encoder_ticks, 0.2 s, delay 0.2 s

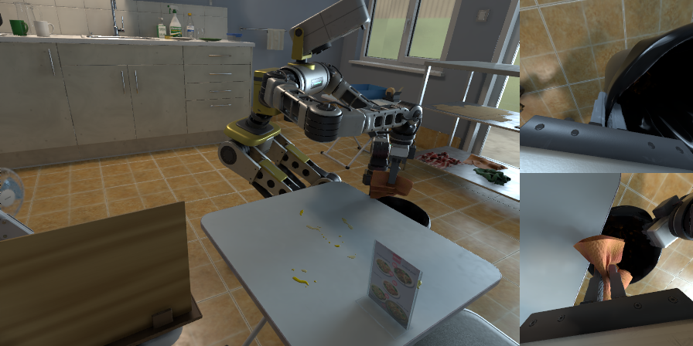R joints 80 41 -83 100 83 -92 51, 455 -168 605, 1 0 -100, -13 99 0, 12. L joints 58 12 -90 87 56 -75 -67, 397 -28 429, 7 -10 -99, 57 -81 12, 6. Torso joints 89. Base. Camera 531 -1155 1012, -44 79 -41, 86 51 4
2963,2513,1107,3182,2989,1000,2628,12,2710,2187,1024,3036,2690,1190,1280,6,89,0,0,2048

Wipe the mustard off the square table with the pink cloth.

2946,2728,1131,3320,3011,1000,2646,7,2709,2191,1024,3043,2684,1196,1283,0,89,0,0,2048
